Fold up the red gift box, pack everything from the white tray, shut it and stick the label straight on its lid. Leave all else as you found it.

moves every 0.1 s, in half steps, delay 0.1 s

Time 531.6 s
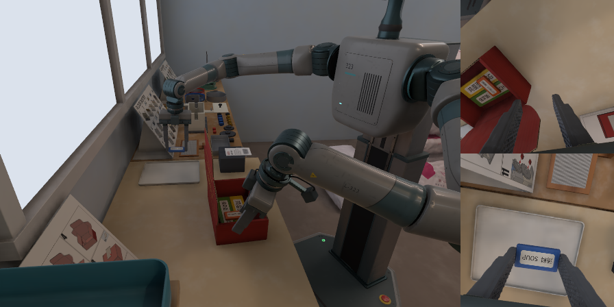C526 R446636526496600500599504512069e501557593 L509620393468590531468520407051e609577343

R643496454498496500500
R643498454498496500500
R643500452498496502500
R643500452
R636500443500496502500
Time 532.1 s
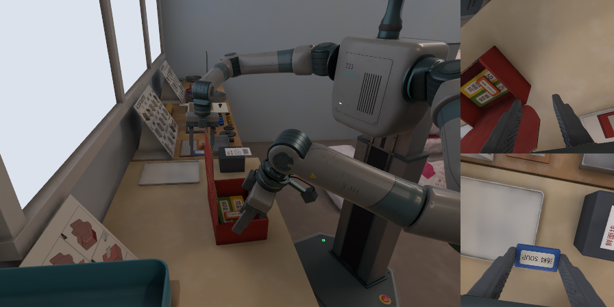C526 R474635516494600499599506515069e504557597 L508620393468590531468520407051e609577343

R626498427e473516444
R609498407500496500500
R583498387
R559498371
R539498360
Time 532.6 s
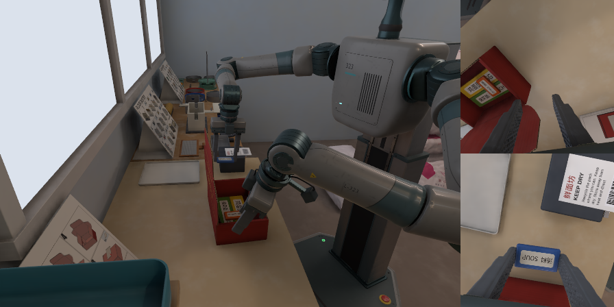C526 R498635500493600499598507517069e499561586 L508620393468590531468520407051e609577343

R528498357
R522498356
R520508360e484514355
R517526366498500500500
R511556393498500498500
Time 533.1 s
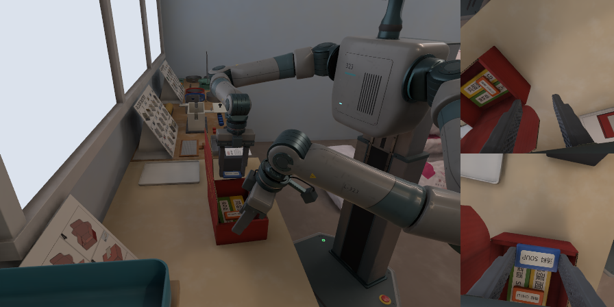C526 R504636472494600499598506518069e492565555 L508620392468590531468520407051e609577343

R502590434500500496500
R498600470500500496500
R496588494
R498558502
R498530504498500500500
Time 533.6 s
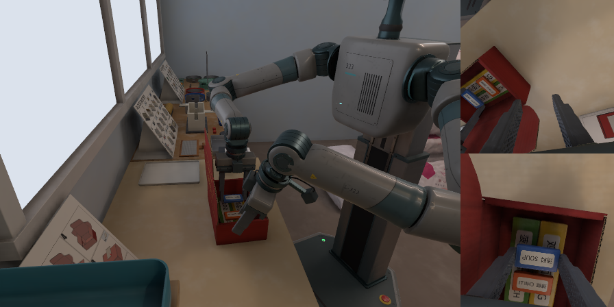C526 R505651457497600500598503518069e494574541 L508620392468590531468520407051e609577343

hold
hold
hold
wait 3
R500498504
hold
